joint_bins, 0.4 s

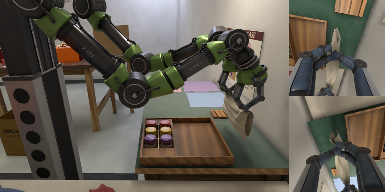R joints -9 35 85 -10 -81 -167, 710 -148 189, 0 0 -100, -99 11 0, 0, tips 0 2 139, 12 5 142, -12 5 142. L joints -20 39 77 -16 -79 -158, 712 20 190, 0 0 -100, 100 8 0, 0, tips 0 -5 137, 12 -14 143, -12 -8 140. Torso joints 670. Base. Camera 413 -800 487, -8 93 -35, 100 7 -5

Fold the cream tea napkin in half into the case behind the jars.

128 128 128 128 128 128 0 128 128 128 128 128 128 128 128 128 128 128 127 128 128 128 0 128 128 128 128 128 128 128 128 128 128 131 117 128
